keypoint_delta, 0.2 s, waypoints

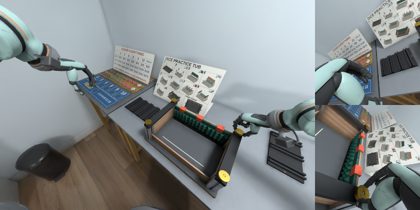R 318 369 241, 0 100 0, -39 0 92, 12, tips 10 23 104, 14 57 105, 5 37 53. L -256 195 317, 0 100 0, -20 0 -98, 40, tips 13 -13 105, 20 -65 106, 6 -66 106. Base. Camera 517, -2 67 74, 100 3 0

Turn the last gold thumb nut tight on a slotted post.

R502500499491501510507501489t509531486i505468485m500500500 L500500500499500495501500504t500500500i500500500 B500500500
